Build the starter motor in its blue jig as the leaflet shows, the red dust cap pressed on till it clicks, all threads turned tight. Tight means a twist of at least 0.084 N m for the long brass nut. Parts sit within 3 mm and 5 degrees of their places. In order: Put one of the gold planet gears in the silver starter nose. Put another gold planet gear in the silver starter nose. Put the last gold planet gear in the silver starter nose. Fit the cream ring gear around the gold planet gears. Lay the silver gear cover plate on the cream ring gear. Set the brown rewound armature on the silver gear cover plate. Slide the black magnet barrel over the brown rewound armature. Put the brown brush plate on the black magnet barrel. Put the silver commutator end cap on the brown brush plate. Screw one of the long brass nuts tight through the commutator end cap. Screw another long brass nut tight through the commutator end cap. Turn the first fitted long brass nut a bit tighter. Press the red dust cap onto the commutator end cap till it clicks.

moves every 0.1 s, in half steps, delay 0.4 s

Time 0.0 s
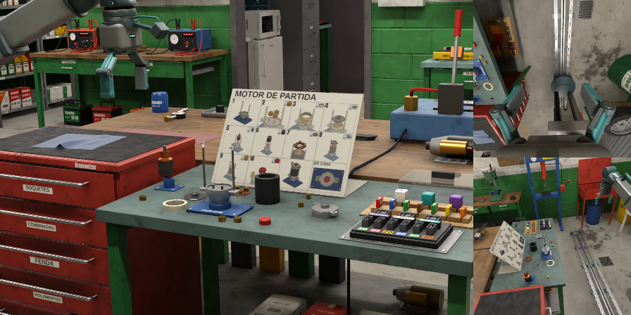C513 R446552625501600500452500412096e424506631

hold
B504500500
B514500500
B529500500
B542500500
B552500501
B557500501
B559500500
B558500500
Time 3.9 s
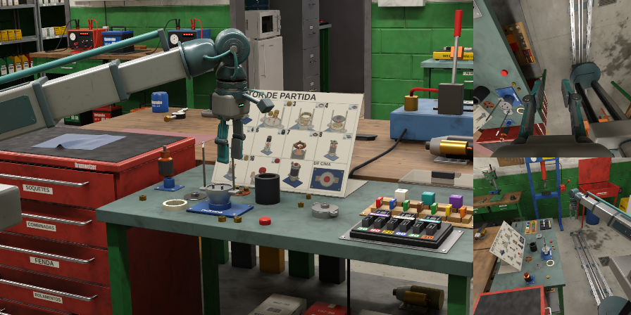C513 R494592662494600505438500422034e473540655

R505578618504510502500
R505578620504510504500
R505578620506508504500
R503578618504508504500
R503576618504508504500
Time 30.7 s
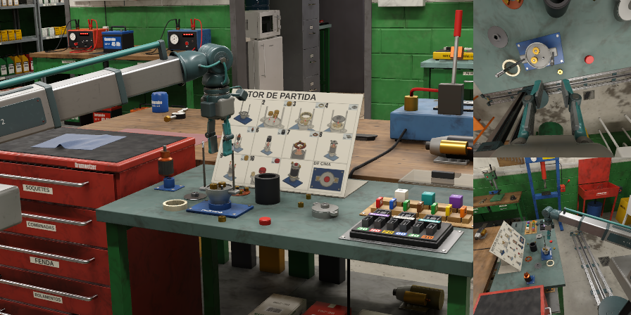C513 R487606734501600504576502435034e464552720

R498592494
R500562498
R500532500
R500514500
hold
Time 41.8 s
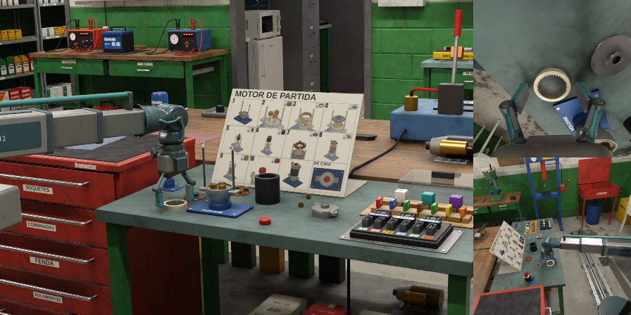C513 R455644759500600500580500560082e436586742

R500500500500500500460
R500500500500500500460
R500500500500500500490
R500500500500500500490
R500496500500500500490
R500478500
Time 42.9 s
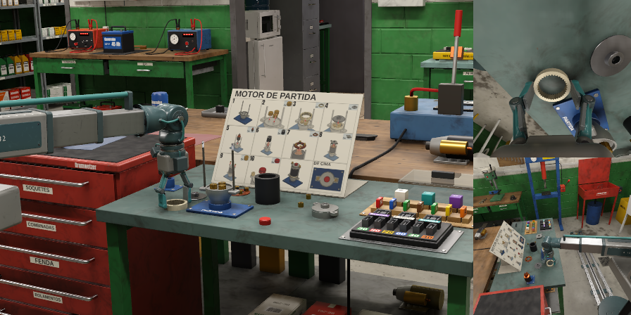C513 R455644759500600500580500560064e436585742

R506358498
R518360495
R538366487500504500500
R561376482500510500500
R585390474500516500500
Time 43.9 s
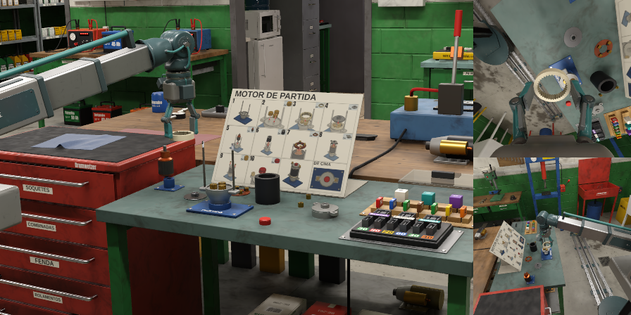C513 R464595756500600500582500557064e444543741

R528622491
R510636496
R502638498
R500630498
R500608500
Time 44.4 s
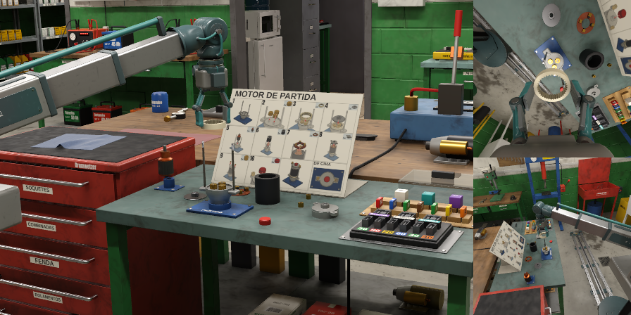C513 R484591750500600500589500546064e464540736

R500582500
R500548500
hold
hold
hold
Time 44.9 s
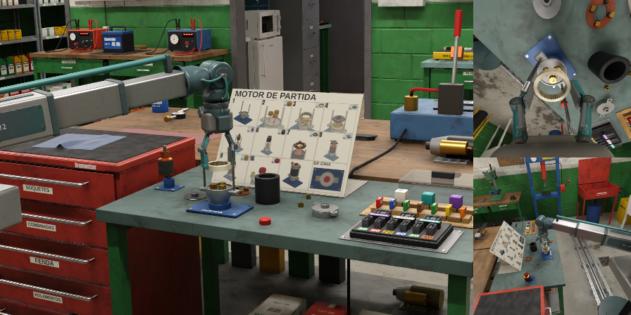C513 R485618750500600500589500545064e464564736

hold
R500506500
R500512500
R500518500
R500522500
R500522500
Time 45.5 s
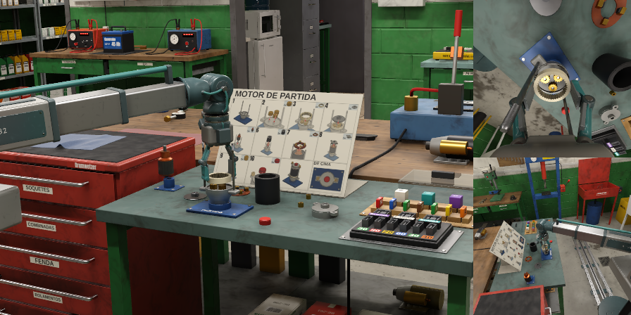C513 R485624750500600500589500545064e464569736

R500522500
R500516500
hold
hold
R500502500500500500510
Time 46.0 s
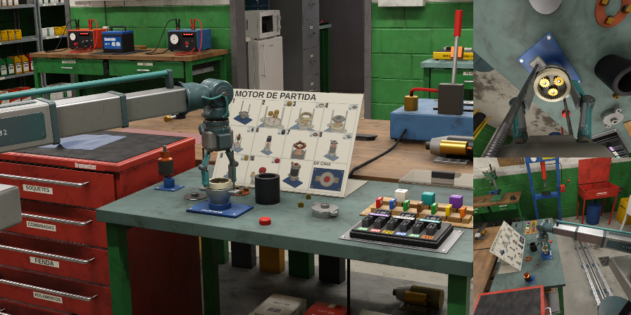C513 R485628750500600500589500545064e464572736

R500502500500500500508
hold
hold
R498496500
R500480500
R500456500
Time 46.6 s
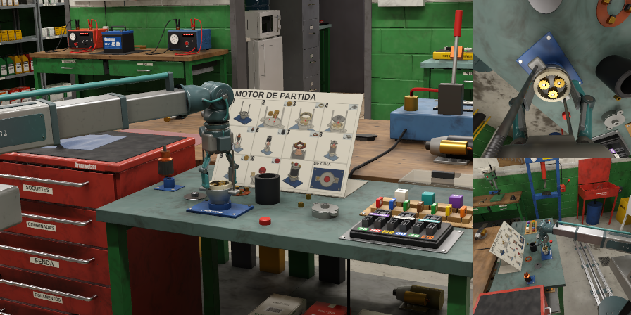C513 R485630750500600500589500545067e465573736

R500424500
R500398500
R500380500
R500372500500500500468
R498370504
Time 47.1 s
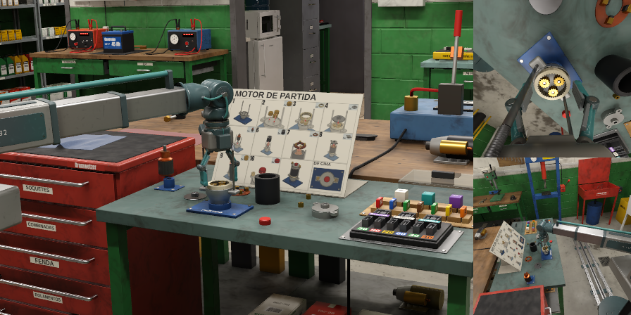C513 R485627750500600500589500545072e464571736

R494378512
R483412530500510500500
R471454549500520500500
R460504569500530500500
R454544583500534500500
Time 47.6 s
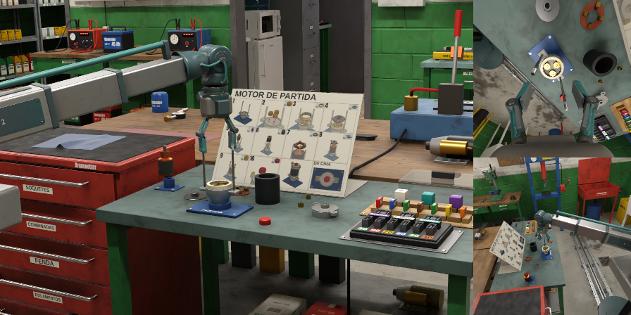C513 R485603750500600500589500545068e465551736

R449570589500536500500
R449580591500536500500
R449586589500538500500
R452590583500536500500
R460602569500530500500
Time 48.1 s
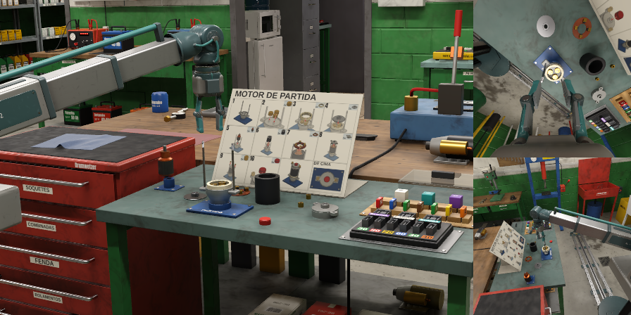C513 R480594758500600500594500535040e460543745

R468612555500522500500
R481618533
R489616518
R496596506
R498572500502500500500
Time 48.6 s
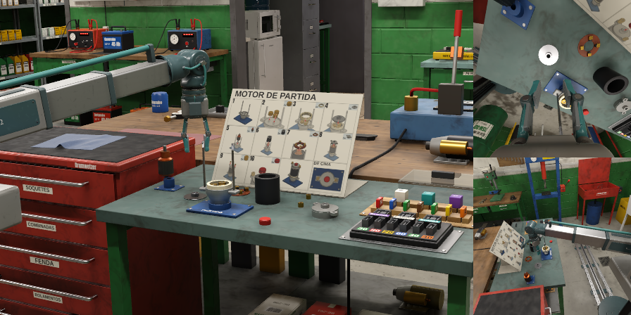C513 R469613777501600500600500507040e451559761

R500542500
hold
hold
R500502500
hold
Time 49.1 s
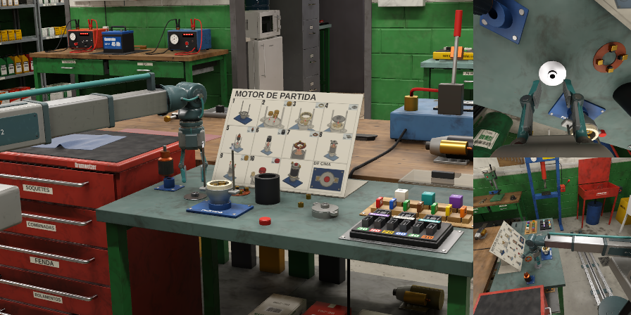C513 R467635782500600500600500502040e449578765

hold
R502512500
R502526500
R502534502
R502534502
R500524500
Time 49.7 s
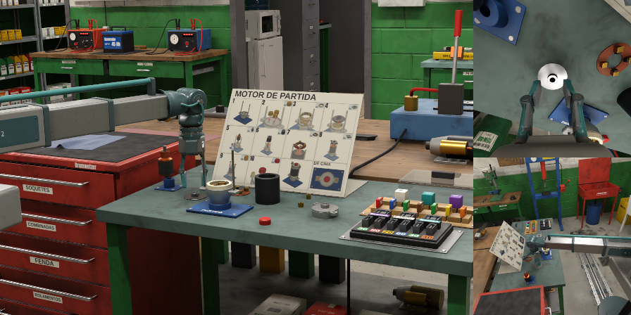C513 R467638782500600500600500502040e449580764

R500514500
hold
hold
R500500500500500500460
hold
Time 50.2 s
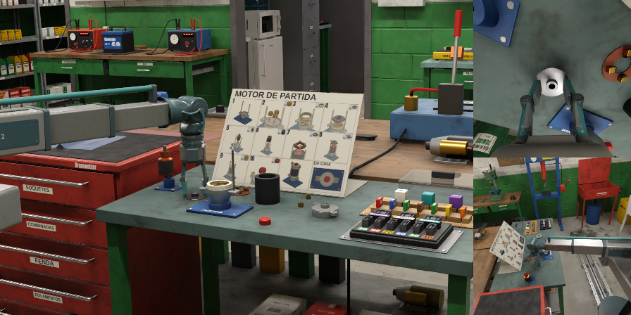C513 R467643782500600500600500502040e449585765

hold
hold
hold
hold
hold
hold
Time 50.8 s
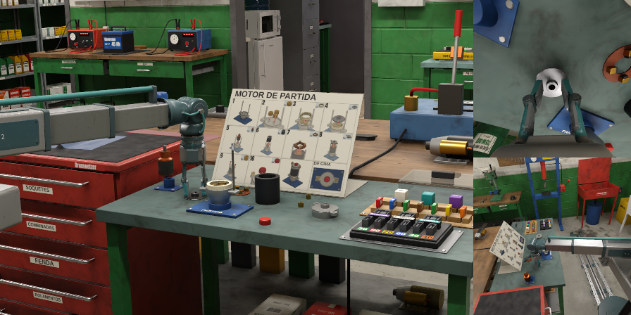C513 R467644782500600500600500502028e449586765

R500486500
R500464500
R500432500
R500400500
R502378494
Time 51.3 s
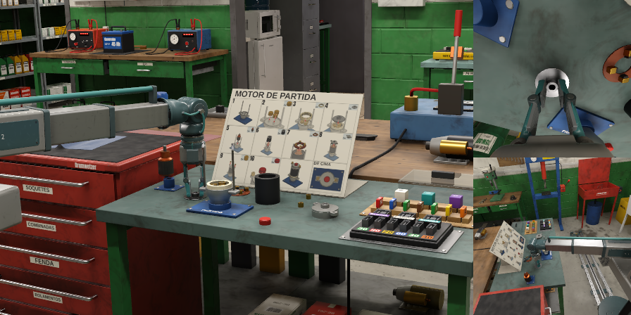C513 R467644782500600500600500502021e449586765

R506364484
R517364468500494500500
R525368453500486500500
R536378437500478500500
R542388425500474500500
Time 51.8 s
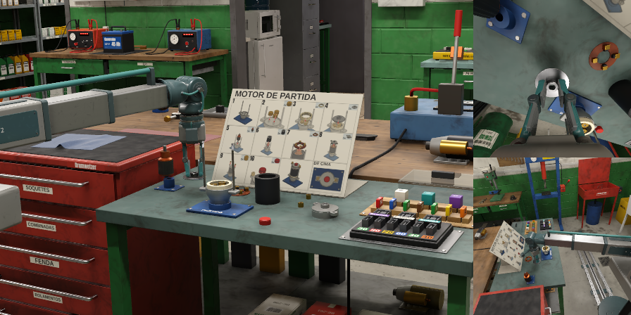C513 R467629782500600500600500502021e449573764

R546394415500472500500
R549398411498472500500
R551408409498470500500
R551426407498468500500
R544474419500472500500
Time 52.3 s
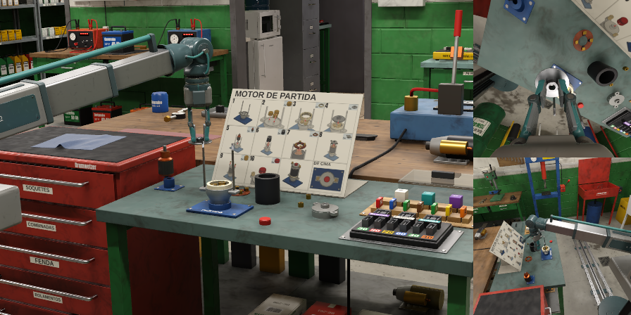C513 R473603772500600500599499512021e454550756

R532538443
R519594467
R508628486
R504638494
R500636498500500500500
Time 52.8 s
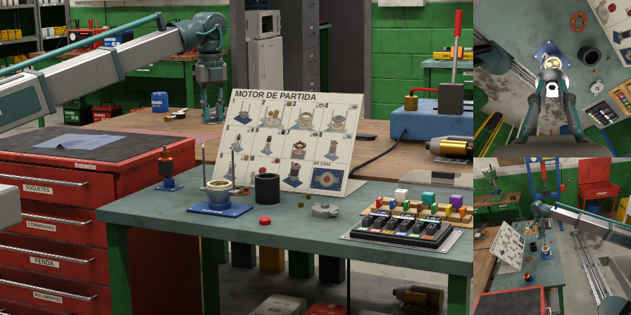C513 R483586754500600500594500533021e463535740

R500620500
R500596500
R498564500
R498534500
hold
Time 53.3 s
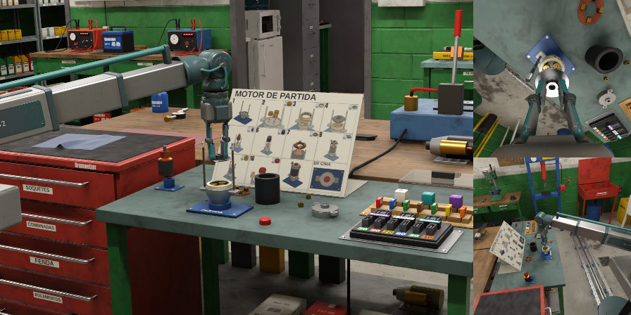C513 R485612749500600500593500536021e465556736

R500504500
hold
hold
R500504500
R500510500
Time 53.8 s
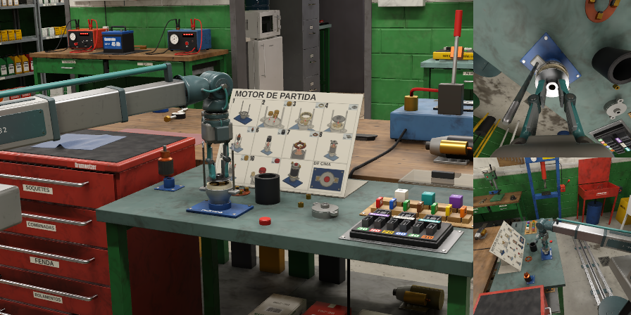C513 R485623750500600500593500536021e464568736

R500514500
R500514500
R500510500
hold
hold
hold
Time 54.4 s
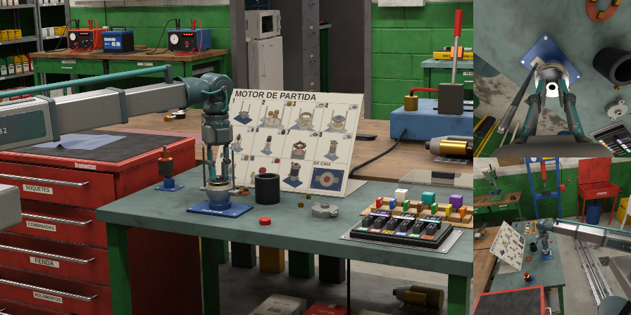C513 R485624750500600500593500536021e464569736

R500502500500500500510
R500502500500500500509
hold
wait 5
R500488500
R500466500
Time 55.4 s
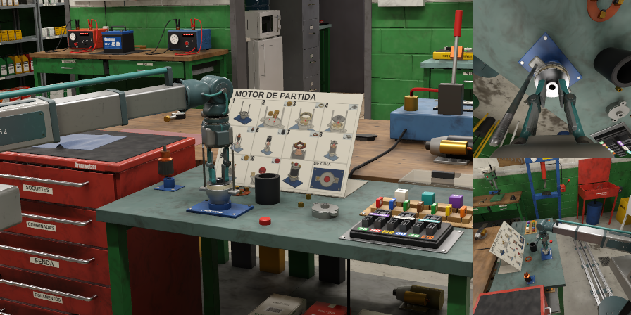C513 R485626750500600500593500536022e464570736

R500434500
R500404500
R500382500500500500520
R498368500
R490370514
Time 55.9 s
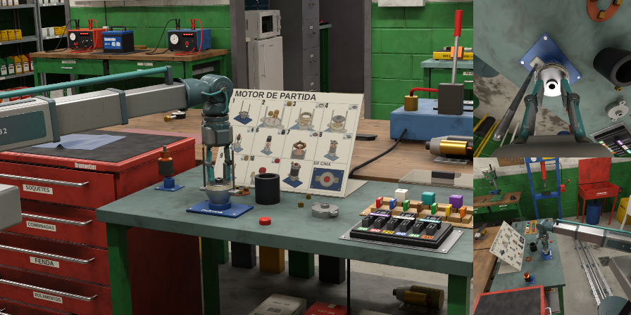C513 R485625750500600500593500536030e464569736

R477382537
R460416565
R443460590
R433502604
R429526612
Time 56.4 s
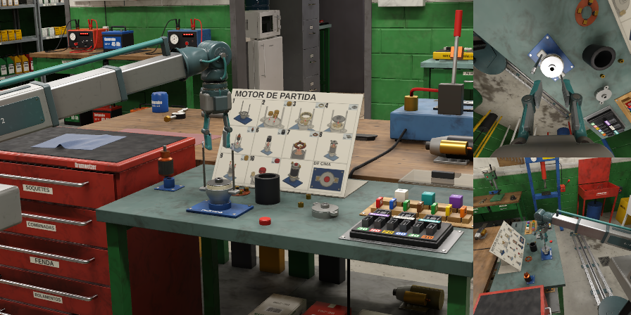C513 R485601750500600500593500536042e464548736

R429538614
R427540614
R427540614
R427540616
R429542614
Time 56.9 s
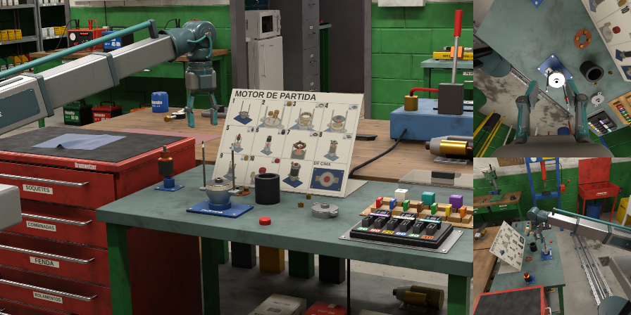C513 R474592767500600500593500536050e455541752

R429542614
R429540612
R431540610
R441538592
R458538565
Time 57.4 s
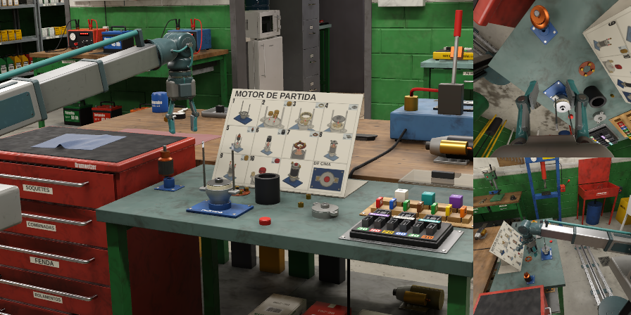C513 R460600789500600500593500536050e442548773

R475530537
R487520518
hold
hold
hold
